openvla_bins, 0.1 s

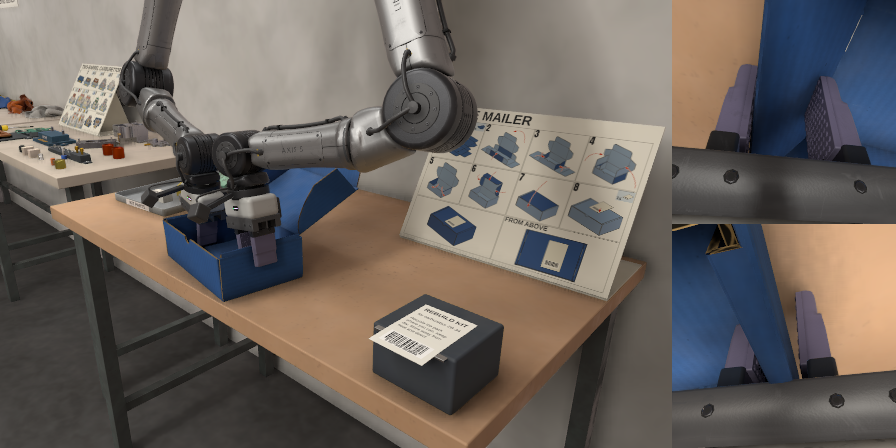R -269 22 1068, -8 89 44, -60 -40 69, 19. L -131 54 887, 13 98 17, -59 -7 80, 37. Base. Camera 409, 0 -94 -34

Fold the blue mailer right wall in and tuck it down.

128 128 128 128 128 128 52 129 130 128 128 128 127 95 128 128 128
